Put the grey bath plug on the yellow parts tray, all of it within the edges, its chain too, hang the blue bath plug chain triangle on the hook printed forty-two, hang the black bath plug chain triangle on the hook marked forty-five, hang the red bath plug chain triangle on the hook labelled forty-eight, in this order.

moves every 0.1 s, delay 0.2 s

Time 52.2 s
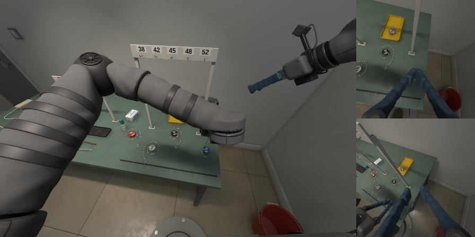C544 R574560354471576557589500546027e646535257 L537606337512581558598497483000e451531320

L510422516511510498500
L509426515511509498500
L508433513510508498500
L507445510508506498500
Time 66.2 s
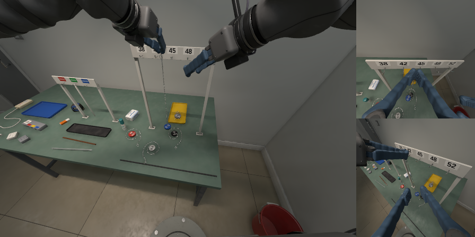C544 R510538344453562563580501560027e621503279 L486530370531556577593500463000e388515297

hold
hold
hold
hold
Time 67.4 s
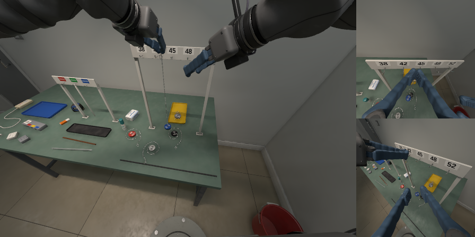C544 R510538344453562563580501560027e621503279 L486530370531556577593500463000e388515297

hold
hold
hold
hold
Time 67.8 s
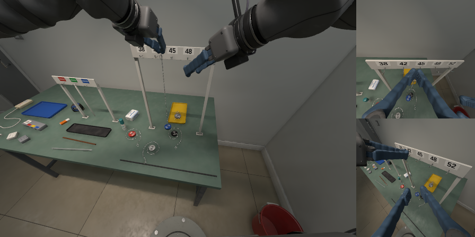C544 R510538344453562563580501560027e621503279 L486530370531556577593500463000e388515297

hold
hold
hold
hold
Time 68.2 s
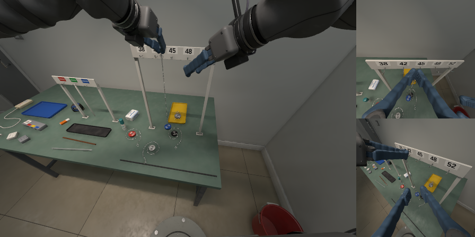C544 R510538344453562563580501560027e621503279 L486530370531556577593500463000e388515297

hold
hold
hold
hold
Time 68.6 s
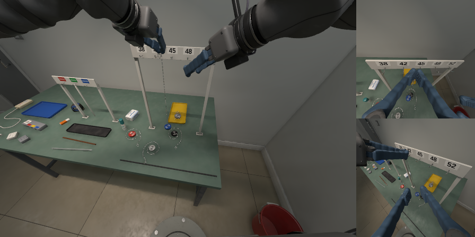C544 R510538344453562563580501560027e621503279 L486530370531556577593500463000e388515297

hold
hold
hold
hold
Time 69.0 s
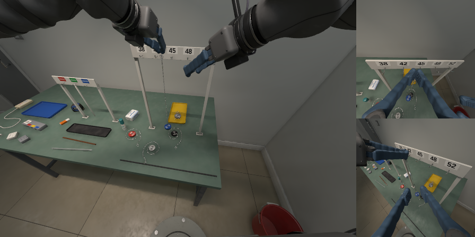C544 R510538344453562563580501560027e621503279 L486530370531556577593500463000e388515297

hold
hold
hold
hold
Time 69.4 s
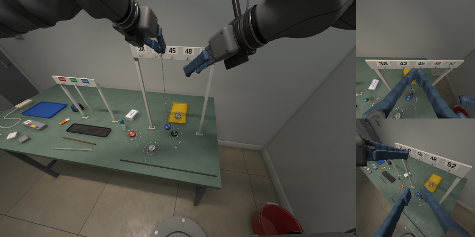C544 R510538344453562563580501560027e621503279 L486530370531556577593500463000e388515297

hold
hold
hold
hold
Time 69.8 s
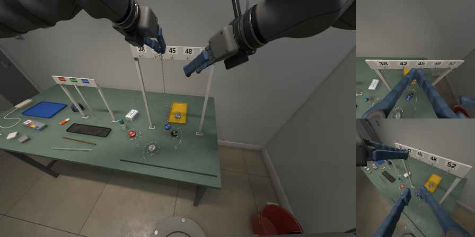C544 R510538344453562563580501560027e621503279 L486530370531556577593500463000e388515297

hold
hold
hold
hold
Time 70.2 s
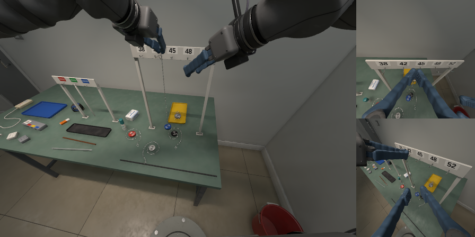C544 R510538344453562563580501560027e621503279 L486530370531556577593500463000e388515297

hold
hold
hold
hold
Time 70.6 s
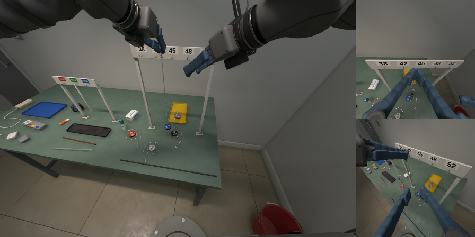C544 R510538344453562563580501560027e621503279 L486530370531556577593500463000e388515297

hold
hold
hold
hold
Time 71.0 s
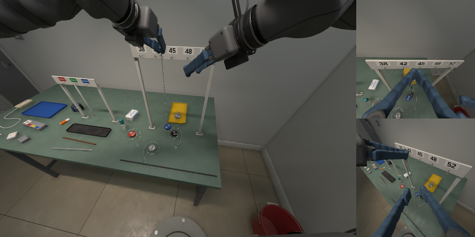C544 R510538344453562563580501560027e621503279 L486530370531556577593500463000e388515297

hold
hold
hold
hold
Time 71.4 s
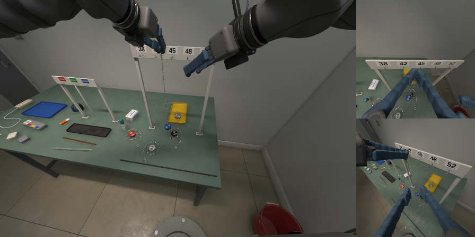C544 R510538344453562563580501560027e621503279 L486530370531556577593500463000e388515297

hold
hold
hold
hold
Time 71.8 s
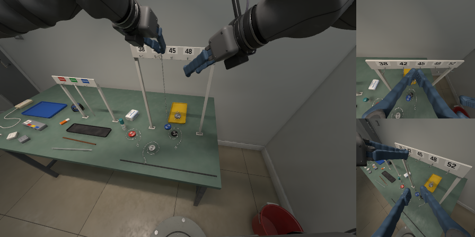C544 R510538344453562563580501560027e621503279 L486530370531556577593500463000e388515297

hold
hold
hold
hold
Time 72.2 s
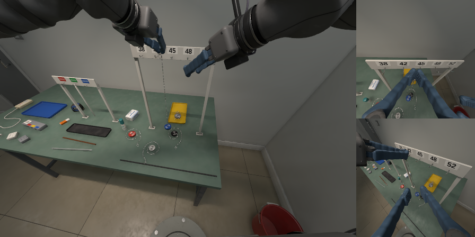C544 R510538344453562563580501560027e621503279 L486530370531556577593500463000e388515297

hold
hold
hold
hold
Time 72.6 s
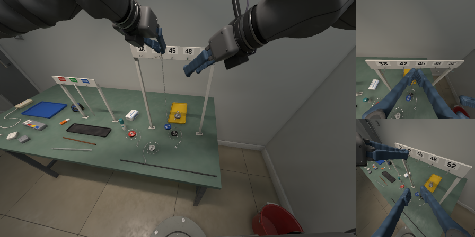C544 R510538344453562563580501560027e621503279 L486530370531556577593500463000e388515297

hold
hold
hold
hold
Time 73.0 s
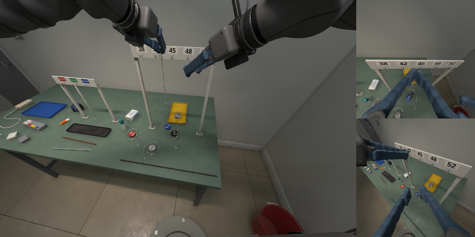C544 R510538344453562563580501560027e621503279 L486530370531556577593500463000e388515297

hold
hold
hold
hold
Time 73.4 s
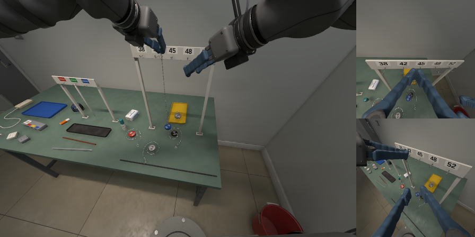C544 R510538344453562563580501560027e621503279 L486530370531556577593500463000e388515297

hold
hold
hold
hold
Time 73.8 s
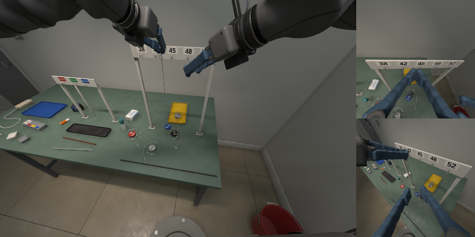C544 R510538344453562563580501560027e621503279 L486530370531556577593500463000e388515297

hold
hold
hold
R498502502501500500500 L498501501
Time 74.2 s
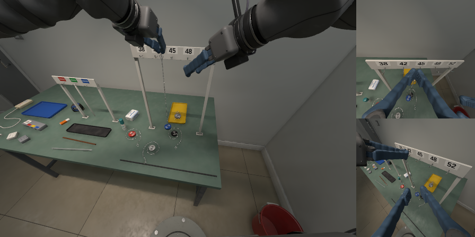C544 R510538344453562563580501560027e621503279 L486530370531556577593500463000e388515297

R495505506502500501500 L496501503
R489510512503500502500 L492501506
R484515517504500503500 L489502509
R480518520505500504500 L487502510
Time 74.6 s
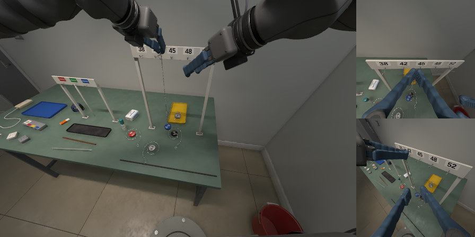C544 R510539344452561563580500560027e621503280 L485531371531556577593500463000e388515297

R478520522505500504500 L487502511
R477521522506500504500 L488502511
R477521523506500504500 L490502511
R477520523506500505500 L493502510
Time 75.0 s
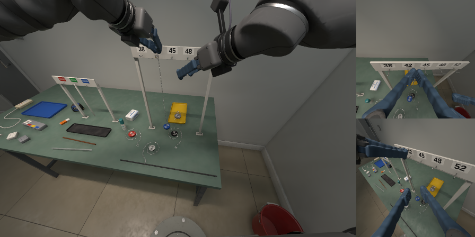C544 R504544350450556566580500560027e617504286 L482531374531556577593500463000e386517297

R477520523506500505500e483513526 L496501509
R478520523506500505500e483515527 L499500509502500499500
R477521523506500504500e482518527 L500500509504500498500
R477521523506500504500e482521528 L500501508508500496500
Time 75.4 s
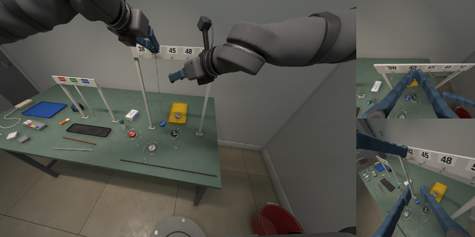C544 R497551358448550570580500560027e611508295 L479532377531556577593500463000e385519297

R478520524506500505500e482523527 L501503508511500495500
R478518523506500504500 L501505506511500496500
R479515523505500504500 L501505504510500497500
R480510523 L501505502507500498500
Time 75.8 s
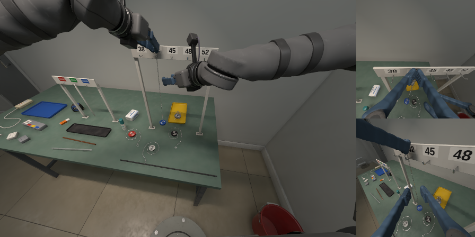C544 R489558366446543572580500560027e605514304 L479532380532550581593499463000e383522297

R481505523 L501504500504500498500
R483502522
R484500521e482502509
R487500517e486500507 L500500500
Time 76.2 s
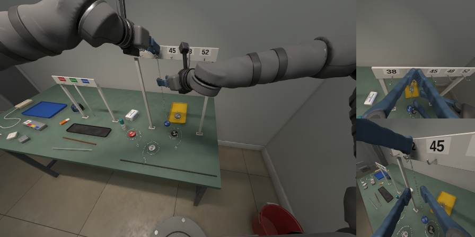C544 R483562374445538574580500560027e599519310 L479534381534541585593500463000e381526297

R491500512
R495500507
hold
hold
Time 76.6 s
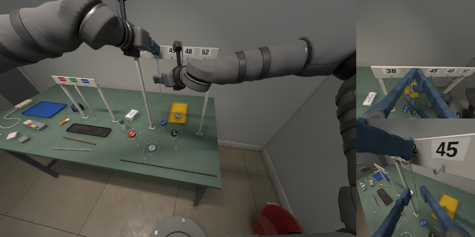C544 R478562380445538574580500560027e594520313 L479534381534541585593499463000e381527297

R500500501501500500473
hold
R500500500
hold
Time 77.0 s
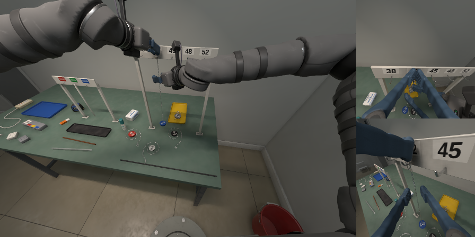C544 R477562380445538574580500560027e593520314 L480534381534541585593499463000e381527297

hold
hold
hold
hold
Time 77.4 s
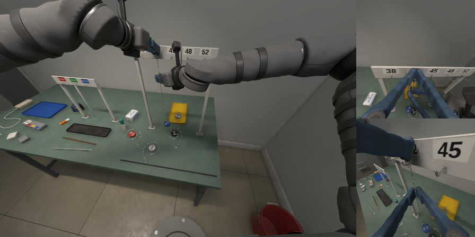C544 R477562380445537574580500560001e593520314 L479534381534541585593499463000e381527297

hold
hold
hold
hold
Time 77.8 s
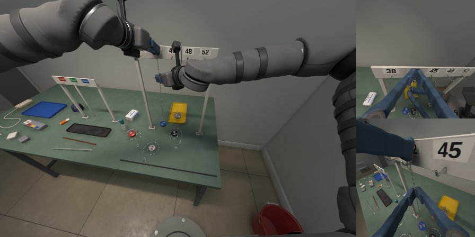C544 R477562380445537574580499560001e593520314 L479534381534541585593499463000e381527297

hold
hold
hold
hold
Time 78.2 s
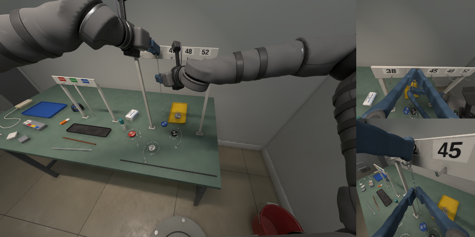C544 R477562380445537574580499560001e593520314 L479534381534541585593499463000e381527297

hold
hold
hold
hold
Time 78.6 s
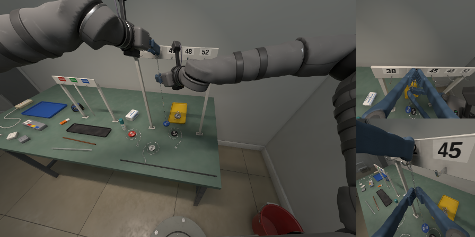C544 R477562380445537574580499560001e593520314 L479534381534541585593499463000e381527297

hold
hold
hold
hold
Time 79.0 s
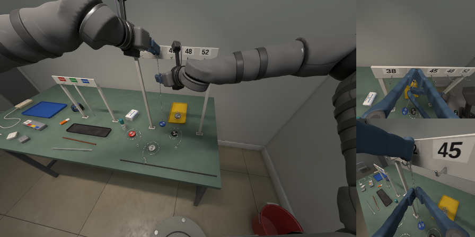C544 R477562380445537574580499560001e593520314 L479534381534541585593499463000e381527297

hold
hold
hold
hold
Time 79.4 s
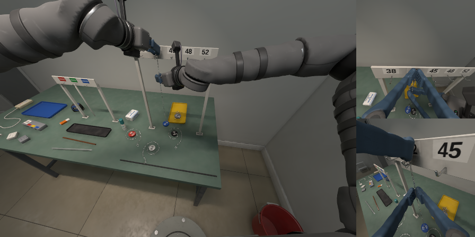C544 R477562380445537574580499560001e593520314 L479534381534541585593499463000e381527297

hold
hold
hold
hold
